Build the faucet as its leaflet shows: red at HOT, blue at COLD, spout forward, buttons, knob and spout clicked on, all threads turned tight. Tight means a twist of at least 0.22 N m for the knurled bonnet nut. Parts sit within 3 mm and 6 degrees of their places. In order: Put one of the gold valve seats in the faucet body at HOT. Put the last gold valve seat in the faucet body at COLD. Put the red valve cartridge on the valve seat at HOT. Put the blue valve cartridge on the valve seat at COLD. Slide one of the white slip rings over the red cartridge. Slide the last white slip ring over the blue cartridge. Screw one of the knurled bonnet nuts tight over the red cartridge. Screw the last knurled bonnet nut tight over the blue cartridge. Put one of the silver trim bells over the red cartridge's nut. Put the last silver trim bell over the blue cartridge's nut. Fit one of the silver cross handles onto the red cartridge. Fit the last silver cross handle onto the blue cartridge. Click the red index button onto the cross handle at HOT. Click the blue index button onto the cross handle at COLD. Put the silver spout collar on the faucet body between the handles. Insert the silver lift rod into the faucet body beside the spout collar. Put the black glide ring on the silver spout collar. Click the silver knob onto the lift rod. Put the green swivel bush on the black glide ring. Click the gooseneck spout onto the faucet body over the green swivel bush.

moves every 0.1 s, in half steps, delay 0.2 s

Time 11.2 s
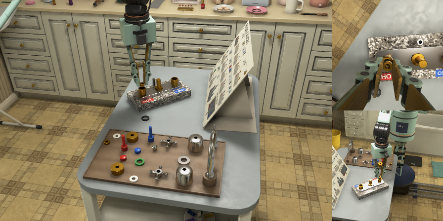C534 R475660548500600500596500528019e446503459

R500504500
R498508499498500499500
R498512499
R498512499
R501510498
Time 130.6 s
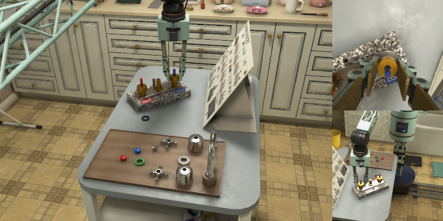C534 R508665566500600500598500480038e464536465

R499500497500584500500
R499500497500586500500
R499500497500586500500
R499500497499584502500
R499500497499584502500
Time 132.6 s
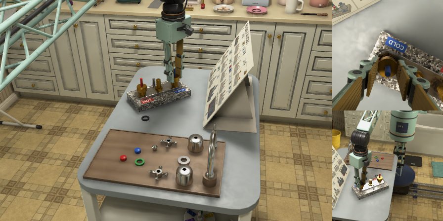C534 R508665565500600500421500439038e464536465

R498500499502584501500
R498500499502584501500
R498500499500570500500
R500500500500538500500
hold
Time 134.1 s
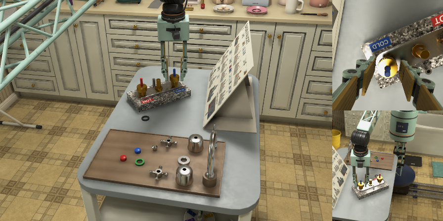C534 R508665565500600500400500490050e464536465

R500500500500416500500
R500500500500416500500
R500498500500416500500
R500500500498416499500
R500500500498416499500
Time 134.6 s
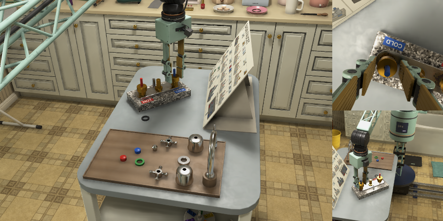C534 R508665565500600501436500424050e464536465

R500502500500416500500
R500500500500416500500
R500500500500416500500
R499500502500416500500
R500500500500416500500
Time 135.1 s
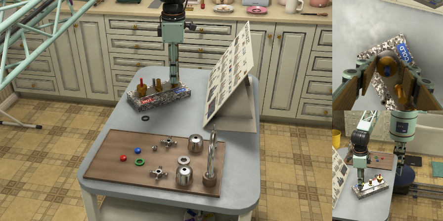C534 R508665565500600500506500400050e464536465

R500500500500416500500
R500500500500416500500
R500500500500416500500
R501500498500416500500
R500500500500416500500
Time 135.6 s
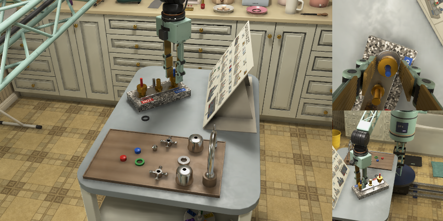C534 R508665565500600500574500433050e464536465

R500500500500414500500
R500500500500416500500
R500500500500416500500
R500500500500416500500
R500500500500416500500
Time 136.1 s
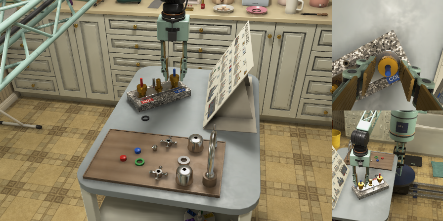C534 R508665565500600500600500503050e464536465

R500500500501416498500
R500500500501416498500
R500500500500416500500
R500498500500416500500
R500502500500416500500
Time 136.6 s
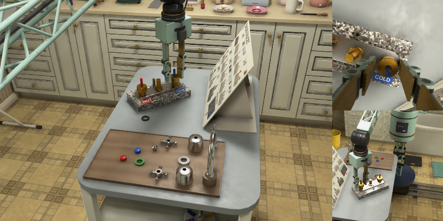C534 R508665565500600500570500572050e464536465

R500500500500416500500
R500500500500416500500
R500500500500416500500
R500500500500416500500
R500500500500414500500
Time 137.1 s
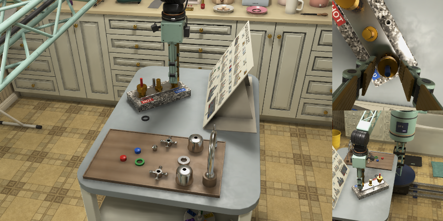C534 R508665565500600500501500600050e464536465

R500502500500416500500
R500500500500416500500
R500498500501428498500
R500500500500450500500
R500500500500472500500
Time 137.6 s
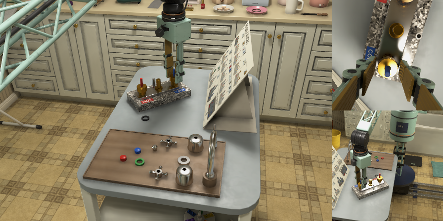C534 R508665565500600500433500574050e464536465

hold
R500500500500498500500
hold
R500500500500500500460
R500500500500500500460
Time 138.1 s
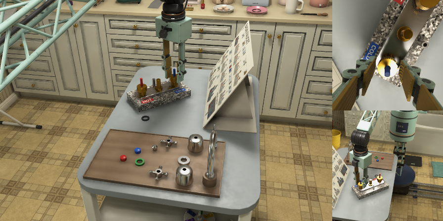C534 R508665565500600500424500565050e464536465

R500500500500500500460
hold
R500500500500500500460
hold
hold
hold
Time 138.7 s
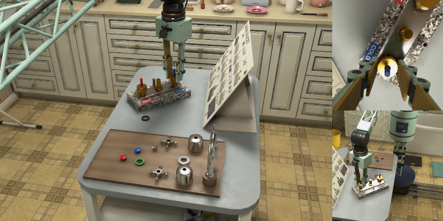C534 R508665565500600500424500565038e464536465

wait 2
R500500500500536500500
R500500500500570500500
R500500500500586500500
R500500500500586500500
R500500500500584500500
R500500500500568500500
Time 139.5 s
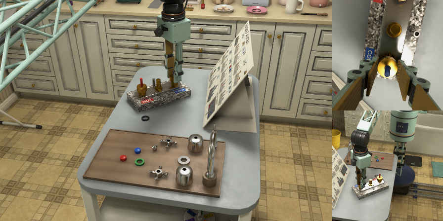C534 R508665565500600500462500593038e464536465

R501500498500546500500
R501500498500532500500
R501500498500528500500
R501500498500528500500
R501500498500528500500
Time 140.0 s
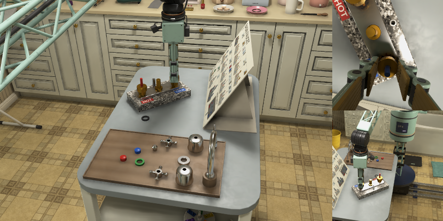C534 R508665566500600500510500599038e464536465

R501500498500528500500
R501500498500530500500
R501500498500548500500
R501500498500570500500
R501500498500584500500
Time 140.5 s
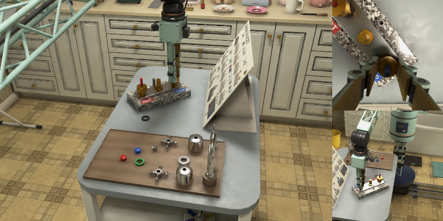C534 R508665566500600500537500593038e464537465

R501500498500586500500
R499500497500586500500
R499500497500586500500
R499500497500586500500
R499500497500586500500
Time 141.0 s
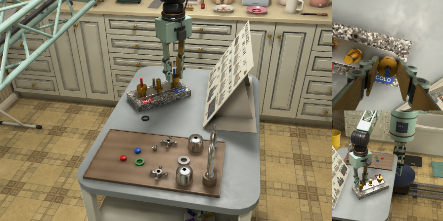C534 R508665566500600500591500543038e464537465

R499500497500586500500
R499500497500586500500
R499498497500586500500
R499498497500586500500
R499498497500586500500
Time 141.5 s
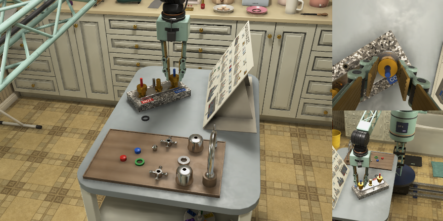C534 R508665566500600500594500467038e464536465

R499498497500586500500
R499498497500586500500
R499498497500588500500
R499498497500586500500
R498498499500586500500
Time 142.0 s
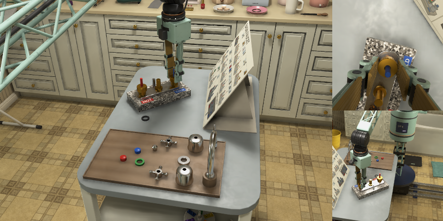C534 R508666566500600500543500410038e464536465

R498498499500586500500
R498498499500586500500
R498498499500586500500
R498498499500588500500
R498498499500586500500
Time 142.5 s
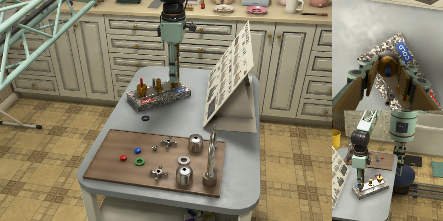C534 R508666565500600500467500405038e464537465

R498498499500586500500
R498498499500586500500
R498498499500584500500
R498498499500566500500
R498498499500544500500
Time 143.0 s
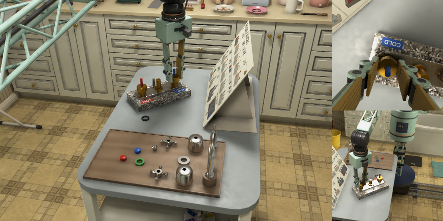C534 R508666565500600500410500456038e464537465

R498498499500530500500
R498498499500528500500
R498498499500528500500
R498498499500528500500
R498498499500528500500
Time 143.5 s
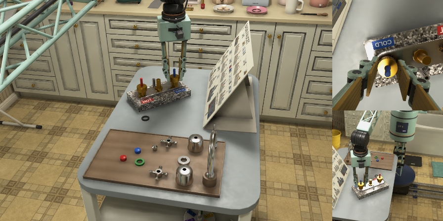C534 R508666565500600500400500492038e464537465

R498498499500526500500
R498498499500516500500
hold
hold
R498498499500500500511
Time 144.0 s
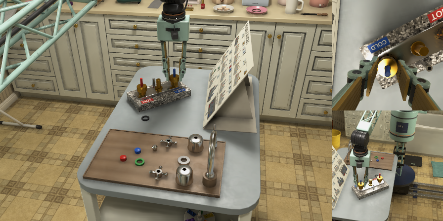C534 R508666565500600500401500513038e464537465

hold
hold
hold
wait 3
R500498500
R502500501500494500500
